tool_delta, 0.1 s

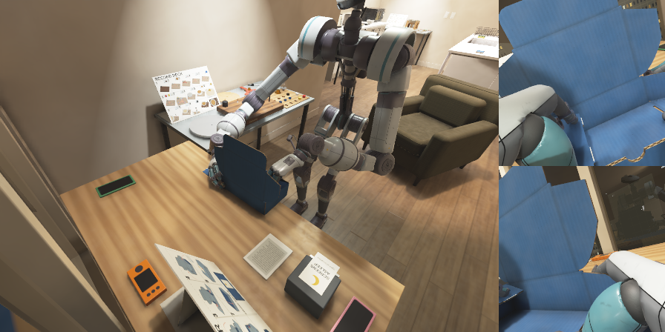R -69 738 821, 57 52 -64, -55 -35 -76, 66, tips 44 20 152, 30 108 154, 6 105 154. L 118 697 756, -34 94 -7, 63 28 72, 86, tips 21 14 152, 23 -130 153, 9 -55 93. Base. Camera 751, 2 62 79, 100 -4 0

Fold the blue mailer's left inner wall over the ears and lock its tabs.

R490494513498497497510t477488502i500496500m500500500 L494509506484486498499t500499501i499497499m500500500 B500500500
